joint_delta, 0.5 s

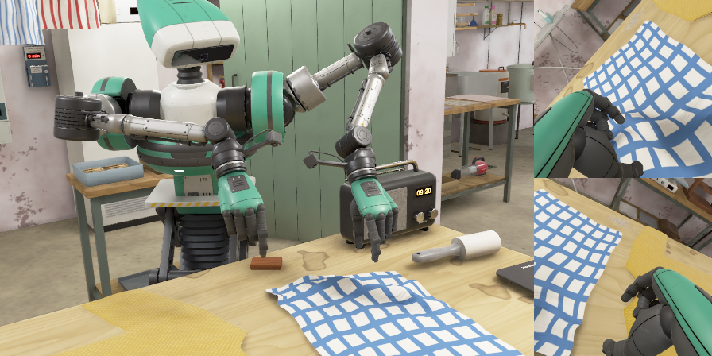R joints 102 -1 -97 80 -113 63 -107, 494 202 1014, -5 12 -99, 95 32 -1, 37, tips 15 11 125, 15 82 126, 6 43 75, -10 40 66, -22 39 59. L joints 6 122 -24 126 62 -35 76, 421 413 970, -1 -1 -100, -94 -34 1, 37, tips 15 -11 124, 15 -82 125, 6 -43 74, -9 -40 66, -22 -39 60. Torso joints 284. Camera 1465 299 1396, -96 -7 -25, -7 100 -4

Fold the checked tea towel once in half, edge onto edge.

R372432540406423433416499t500500500i500500500m500499500r500500501l500500500 L532549358441551651389499t500500500i500500500m500500500r500500500l500500500
